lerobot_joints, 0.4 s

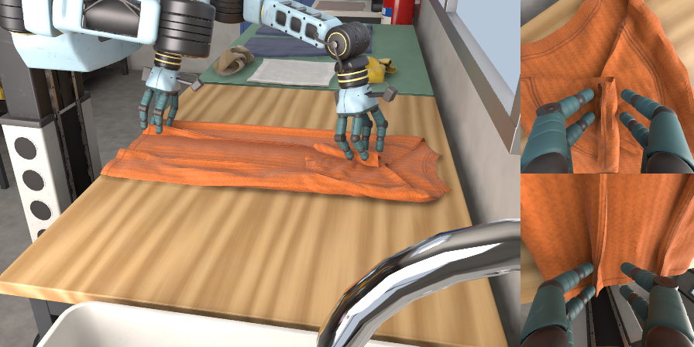R joints 83 -3 -107 118 -87 86 29, 166 13 876, -18 -25 -95, 4 -97 25, 36, tips 19 -26 131, 19 26 131, -19 26 131, -19 -26 131. L joints 81 -17 -100 12 -85 64 -90, 648 -29 882, 24 -14 -96, -51 -86 0, 36, tips 18 26 131, 19 -26 131, -19 -26 131, -19 26 131. Torso joints 703. Base. Camera 674 -1006 1335, -22 86 -47, 97 24 -1
{"right_j1.pos": 82.9, "right_j2.pos": -2.5, "right_j3.pos": -106.5, "right_j4.pos": 117.7, "right_j5.pos": -87.4, "right_j6.pos": 86.5, "right_j7.pos": 29.5, "right_grip.pos": 32, "right_thumb_x.pos": 18.7, "right_thumb_y.pos": -26.0, "right_thumb_z.pos": 131.1, "right_index_x.pos": 18.6, "right_index_y.pos": 25.9, "right_index_z.pos": 131.1, "right_middle_x.pos": -18.6, "right_middle_y.pos": 25.8, "right_middle_z.pos": 131.2, "right_ring_x.pos": -18.6, "right_ring_y.pos": -25.7, "right_ring_z.pos": 131.4, "left_j1.pos": 80.7, "left_j2.pos": -17.5, "left_j3.pos": -99.7, "left_j4.pos": 12.2, "left_j5.pos": -85.2, "left_j6.pos": 63.7, "left_j7.pos": -90.3, "left_grip.pos": 32, "left_thumb_x.pos": 18.5, "left_thumb_y.pos": 26.0, "left_thumb_z.pos": 131.0, "left_index_x.pos": 18.6, "left_index_y.pos": -25.9, "left_index_z.pos": 131.1, "left_middle_x.pos": -18.6, "left_middle_y.pos": -26.0, "left_middle_z.pos": 131.0, "left_ring_x.pos": -18.6, "left_ring_y.pos": 25.9, "left_ring_z.pos": 131.1, "t1.pos": 703.4, "forward.pos": 0.0, "left.pos": 0.0, "turn_left.pos": 0.0}

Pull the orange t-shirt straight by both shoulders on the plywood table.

{"right_j1.pos": 84.0, "right_j2.pos": 2.6, "right_j3.pos": -107.6, "right_j4.pos": 123.0, "right_j5.pos": -88.2, "right_j6.pos": 86.0, "right_j7.pos": 29.6, "right_grip.pos": 32, "right_thumb_x.pos": 18.7, "right_thumb_y.pos": -26.1, "right_thumb_z.pos": 131.1, "right_index_x.pos": 18.6, "right_index_y.pos": 26.0, "right_index_z.pos": 131.1, "right_middle_x.pos": -18.6, "right_middle_y.pos": 25.5, "right_middle_z.pos": 131.2, "right_ring_x.pos": -18.6, "right_ring_y.pos": -25.6, "right_ring_z.pos": 131.4, "left_j1.pos": 80.9, "left_j2.pos": -16.5, "left_j3.pos": -100.0, "left_j4.pos": 14.2, "left_j5.pos": -85.4, "left_j6.pos": 63.5, "left_j7.pos": -89.3, "left_grip.pos": 32, "left_thumb_x.pos": 18.5, "left_thumb_y.pos": 26.0, "left_thumb_z.pos": 131.0, "left_index_x.pos": 18.6, "left_index_y.pos": -26.1, "left_index_z.pos": 131.1, "left_middle_x.pos": -18.6, "left_middle_y.pos": -26.1, "left_middle_z.pos": 130.9, "left_ring_x.pos": -18.6, "left_ring_y.pos": 26.0, "left_ring_z.pos": 131.1, "t1.pos": 703.4, "forward.pos": 0.0, "left.pos": -0.2, "turn_left.pos": 0.0}
